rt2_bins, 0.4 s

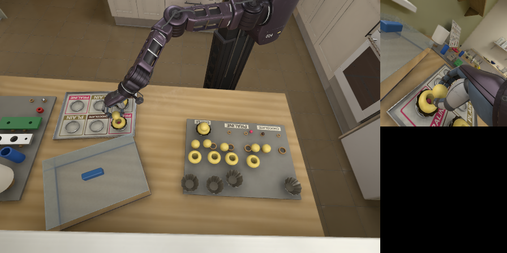R 141 -808 93, 10 -18 -98, -24 -96 15, 27, tips 12 18 104, 20 58 105, 5 58 105, -8 35 49, -18 34 45. Base. Camera 628 -788 770, -39 29 -87, 48 87 7

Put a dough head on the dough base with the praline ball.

0 128 128 126 128 128 128 214 128 128 128 128 128 128 128 128 128 128 128 128 128 128 128 128 128 128
